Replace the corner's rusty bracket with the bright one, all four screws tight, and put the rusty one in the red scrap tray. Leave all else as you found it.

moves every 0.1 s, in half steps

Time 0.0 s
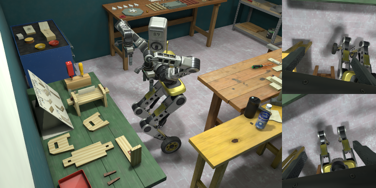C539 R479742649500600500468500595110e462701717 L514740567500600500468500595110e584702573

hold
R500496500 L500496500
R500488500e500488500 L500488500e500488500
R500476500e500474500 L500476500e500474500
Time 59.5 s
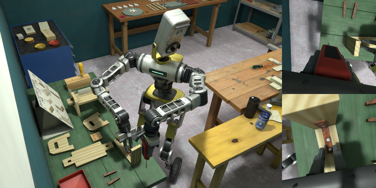C539 R487781470517595475418500443020e437724543 L510738433492600497461500592042e573688478

R500510500
R502522499
R502528499498500501500e502508501
R502526499e501506502
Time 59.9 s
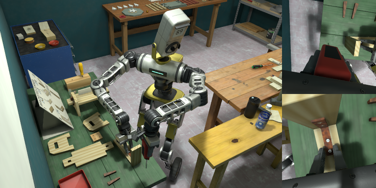C539 R488786470517595474418500443020e438726543 L510738433492600497461500592042e573688478

R500516500
R500506500
hold
hold
R501500502501500498497
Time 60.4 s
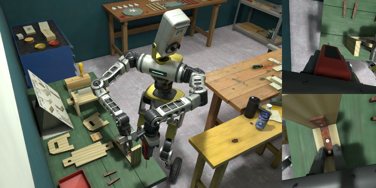C539 R488787470517595474418500443020e438726543 L511738433492600497461500592042e573688478

R500500500501500498497
R500500500500500500497
hold
R500498500500500500497
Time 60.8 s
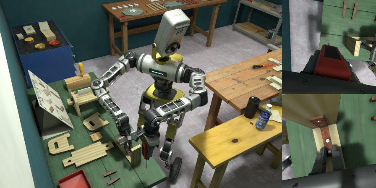C539 R488787470518595474418500443014e438726543 L511738433492600497461500592042e573688478

hold
R500500500500500500497
hold
R501500502500500500497
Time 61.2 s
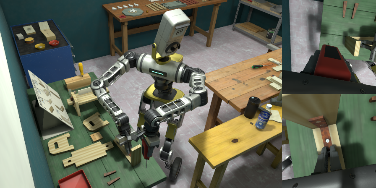C539 R488787470518595475418500443007e438726543 L511738433492600497461500592042e573688478

hold
hold
R500488500
R497476503
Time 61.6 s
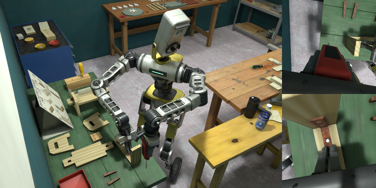C539 R488785470518595475418501443006e438726543 L511738433492600497461500592042e573688478

R477466514
R452468531
R431478543501498502500
R421490552
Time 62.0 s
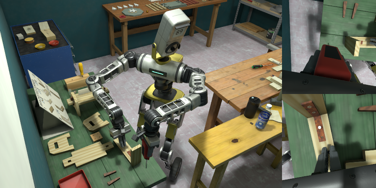C539 R477780477517595475418500443006e430723550 L510738433492600497461500592042e573688478

R417498555500498500500e444488571
R415500556
R417500553500498500500
R417502555
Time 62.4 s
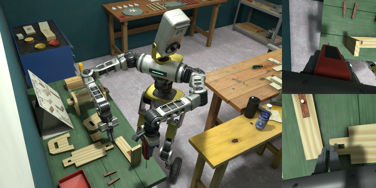C539 R459780488518595474419500442006e420721566 L511738433492600497461500592042e573688478

R415502556502498499500
R417504555502498499500
R428516548500498500500
R444526538500498500500
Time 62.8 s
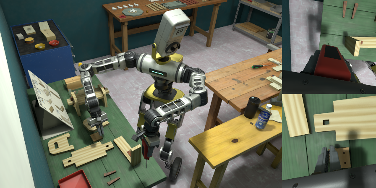C539 R443782499518595475419500441006e414721581 L511738433492600497461500592042e573688478

R468518521
R487506507
R498500501
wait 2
R500506500498500499500
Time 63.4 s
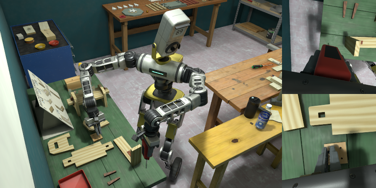C539 R440784501519595475420500441006e413721584 L511738433492600497461500592042e573688478

R502512499495500497500
R502516499495500497500
R502514499495500497500
R499512498
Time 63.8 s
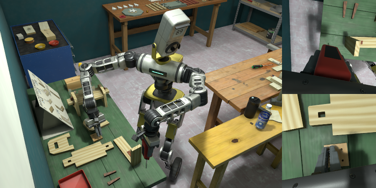C539 R440787501521594472420500440006e413723586 L511738433492600497461500592042e573688478

R500512500e500498500
R500512500
R500510500498500501514
hold
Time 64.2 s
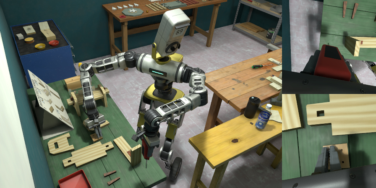C539 R440789501521594471420499441008e413723585 L511738433492600497461500592042e573688478

R501502502500500500500
hold
R500500500
hold
hold
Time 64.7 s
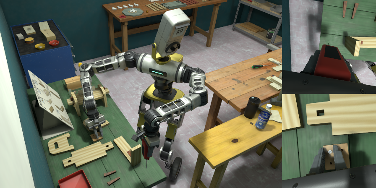C539 R440789501521594471420499441020e413723586 L511738433492600497461500592042e573688478

R526474483
R554450463500502500500
R575452447502502501500
R584474441
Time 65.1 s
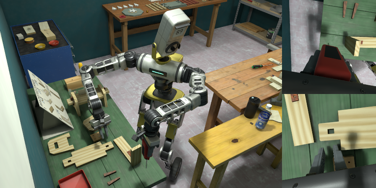C539 R452781492520594472419500441020e415722577 L511738433492600497461500592042e573688478

R588486435502502501500e534498410
R589490437
R589490437502502501500
R589492437
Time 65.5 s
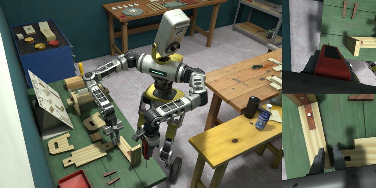C539 R471779479519595474418500442020e424722559 L511738433492600497461500592042e573688478

R590492435501502502500
R589494439501502502500e569496424
R579506446e567498434
R563518456
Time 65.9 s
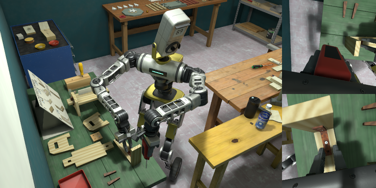C539 R487779468518595474418500443020e438722542 L511738433492600497461500592042e573688478

R536516474500500500500
hold
R500500500
hold
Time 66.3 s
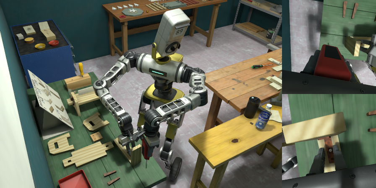C539 R492781464518595475418500443020e443723539 L510738433492600497461500592042e573688478

R500502500
R500510500
R499520502500502500500
R499526504
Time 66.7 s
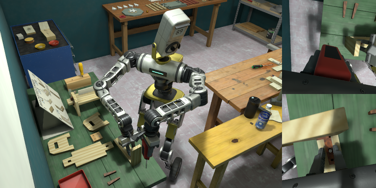C539 R491784464518595474417500444020e443724539 L511738433492600497461500592042e573688478

R499526502
R498516501
hold
hold
hold
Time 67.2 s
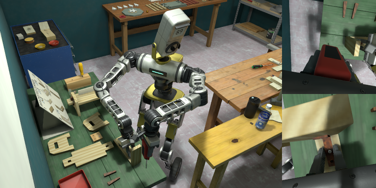C539 R491787465517595474417500444020e443726539 L511738433492600497461500592042e573688478

R501500502500500500497
R501500502500500500497
R500500500501500502497
hold
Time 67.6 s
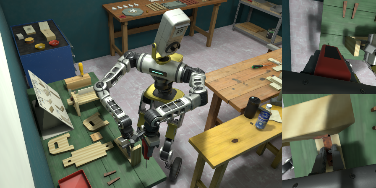C539 R491787465517595475417500444014e443726539 L511738433492600497461500592042e573688478

R500498500500500500497
hold
R500500500500500500497
R502500499
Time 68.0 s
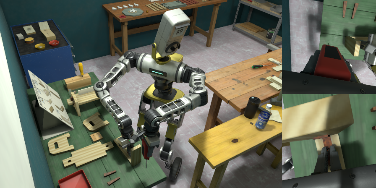C539 R491787465517595475417500444007e443726539 L511738433492600497461500592042e573688478

R502500499500500500497
hold
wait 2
R501486502
R495472503
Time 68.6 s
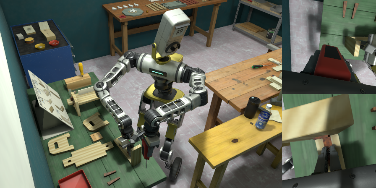C539 R491786465517595475417500444007e443726539 L511738433492600497461500592042e573688478

R465466517
R433470536500498500500
R411480548e429484560
R405492554499498498500e431488568
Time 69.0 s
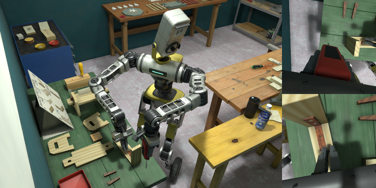C539 R479780471517595474418500443007e433723547 L510738433492600497461500592042e573688478

R403500557
R403500555502498499500
R401502555
R401502555500498500500
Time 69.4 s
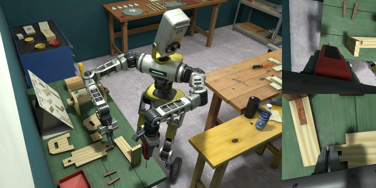C539 R461780481518595475418500442007e421722563 L510738433492600497461500592042e573688478

R403502555500498500500
R405504554e471488570
R414516550500498500500
R430524539500498500500
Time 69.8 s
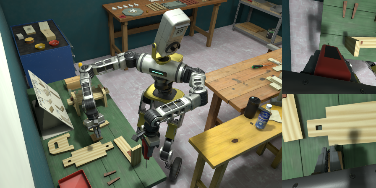C539 R439781494518595475419500441007e415720578 L511738433492600497461500592042e573688478

R461520523
R486506508
hold
hold
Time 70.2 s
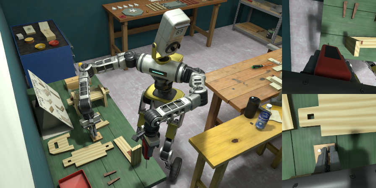C539 R434784497519595475420500441007e414721582 L511738433492600497461500592042e573688478

R500514500507500504500
R500524500512500507500
R500524500508500506500
R501516502
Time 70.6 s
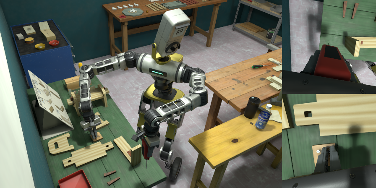C539 R433787497515597480420501441007e415722578 L511738433492600497461500592042e573688478

R501512502
R500510500500500500513
hold
hold
